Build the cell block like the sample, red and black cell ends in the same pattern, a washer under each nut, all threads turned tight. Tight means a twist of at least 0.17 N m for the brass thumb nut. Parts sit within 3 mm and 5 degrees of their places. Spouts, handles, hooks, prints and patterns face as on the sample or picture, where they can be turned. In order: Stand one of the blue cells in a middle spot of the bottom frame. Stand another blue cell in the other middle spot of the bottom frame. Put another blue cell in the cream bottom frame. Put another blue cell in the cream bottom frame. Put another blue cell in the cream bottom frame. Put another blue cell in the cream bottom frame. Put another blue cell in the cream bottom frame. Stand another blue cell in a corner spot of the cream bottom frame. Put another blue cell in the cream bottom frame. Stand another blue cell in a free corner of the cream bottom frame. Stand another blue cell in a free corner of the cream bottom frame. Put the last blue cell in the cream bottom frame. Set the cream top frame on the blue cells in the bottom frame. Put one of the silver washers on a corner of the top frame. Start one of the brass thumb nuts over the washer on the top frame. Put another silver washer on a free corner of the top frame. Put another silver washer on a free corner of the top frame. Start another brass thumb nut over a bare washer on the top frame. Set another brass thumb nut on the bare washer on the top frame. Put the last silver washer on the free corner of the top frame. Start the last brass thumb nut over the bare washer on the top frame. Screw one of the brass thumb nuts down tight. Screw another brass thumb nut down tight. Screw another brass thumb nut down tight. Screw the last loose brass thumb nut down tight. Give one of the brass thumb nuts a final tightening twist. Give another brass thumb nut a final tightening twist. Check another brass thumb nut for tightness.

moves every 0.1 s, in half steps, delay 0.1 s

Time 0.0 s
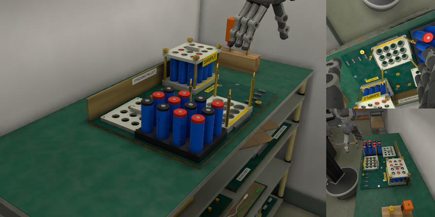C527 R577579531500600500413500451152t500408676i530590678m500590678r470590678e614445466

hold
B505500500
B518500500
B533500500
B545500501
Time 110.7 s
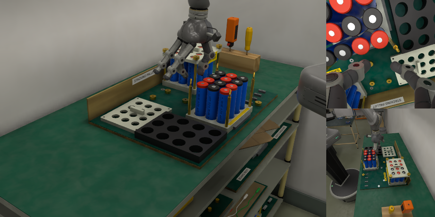C527 R527612543497600498416496445039t500468675i530624657m500530678r470623659e565478478

hold
hold
R504488500500498500500
R511474502500494500500
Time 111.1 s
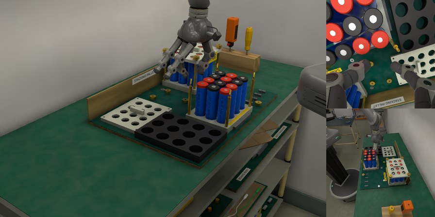C527 R528611543497600498417497445039t500468675i530624657m500530678r470623659e566478478

R530462504500488500500
R551456505500480500500
R565454508500472500500
R572456508500470500500
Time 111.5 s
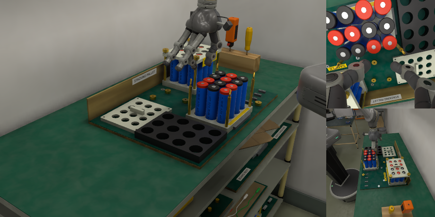C527 R537602544497600498426496433039t500468675i530624657m500530678r470623659e575470478

R570464507498470499500
R563470507499474497500e541478497
R545480506501482498500e526486495
R528488503500488500500
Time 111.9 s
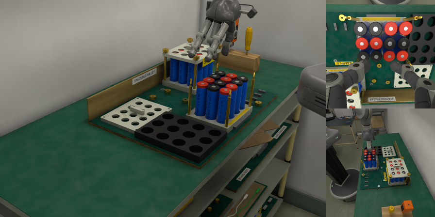C527 R550596545497600498439497421039t500468675i530624657m500530678r470623659e584465477

R512494503
hold
R500500500499500497500
hold
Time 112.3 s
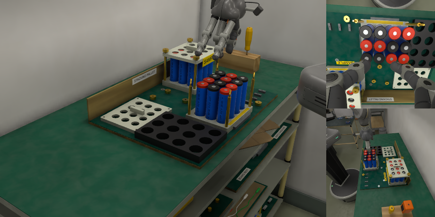C527 R552595546498600497442496419039t500468675i530624657m500530678r470623659e587464477

R500500500
R497502501t500503500m500497500r500502498
R485508498m500498500
R470518496t500506499i500498502m500489498r500501499
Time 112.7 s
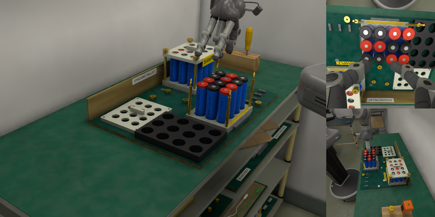C527 R551595546498600497442497419036t500469675i530624657m500529678r470622659e585465478

R448530494t500502500i500501500m500498500r500503498
R429540490499500502500t500504501m500496501
R418548489t500503501m500498501
R416550489t500504501m500496501e439544508
